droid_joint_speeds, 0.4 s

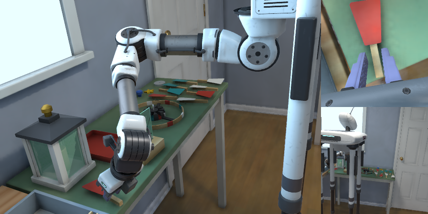R joints -11 97 -114 116 -115 92 143, 544 357 31, 54 -12 -84, -22 -98 0, 24. Torso joints 659. Base. Camera 62 858 565, 47 -79 -40, -88 -47 -11

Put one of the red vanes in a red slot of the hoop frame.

[0.00, -0.03, -0.05, -0.05, -0.04, -0.03, -0.03, 0.78, 0.000, 0.000, 0.000, 0.000]
